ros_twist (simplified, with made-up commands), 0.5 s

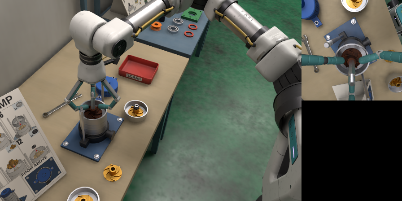R 601 -111 903, 0 0 -100, -44 90 0, 34, tips 0 -24 168, 21 12 168, -20 12 168. Base. Camera 328 430 1573, 12 -69 -71, -95 -29 12

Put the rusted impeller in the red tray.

twist: {linear: {x: 0.000, y: 0.001, z: -0.030}, angular: {x: 0.00, y: 0.00, z: 0.00}}
gripper: {position: 0.034}
thumb: {thumb_x: 0.000, thumb_y: 0.000, thumb_z: 0.000}
index: {index_x: 0.000, index_y: 0.000, index_z: 0.000}
middle: {middle_x: 0.000, middle_y: 0.000, middle_z: 0.000}
cmd_vel: {linear: {x: 0.000, y: 0.000}, angular: {z: 0.000}}
